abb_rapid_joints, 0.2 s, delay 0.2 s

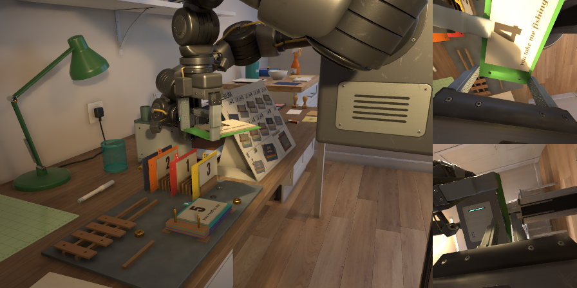R joints 87 -1 -123 60 -49 104 101, 412 19 233, -93 37 0, 0 0 -100, 25. L joints 119 14 -111 128 -62 15 90, 396 103 240, 0 0 -100, -93 38 0, 99. Torso joints 711. Base. Camera 9 701 422, 48 -83 -29, -87 -49 -2
T_ROB_R: MoveAbsJ [87.5,-1.4,-122.5,59.6,-48.9,103.8,100.8], vmax, fine, tool0;
T_ROB_R: g_MoveTo 24.8;
T_ROB_L: MoveAbsJ [119.4,13.7,-110.9,127.8,-62.3,14.5,90.2], vmax, fine, tool0;
T_ROB_L: g_MoveTo 98.7;
Set_torso [710.9];
Set_base [0.0,0.0,0.0];

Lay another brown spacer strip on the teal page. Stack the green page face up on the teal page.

T_ROB_R: MoveAbsJ [92.5,-3.1,-133.3,54.5,-38.7,107.6,102.0], vmax, fine, tool0;
T_ROB_L: MoveAbsJ [114.8,15.4,-113.0,133.5,-62.5,7.1,100.1], vmax, fine, tool0;
T_ROB_L: g_MoveTo 88.0;
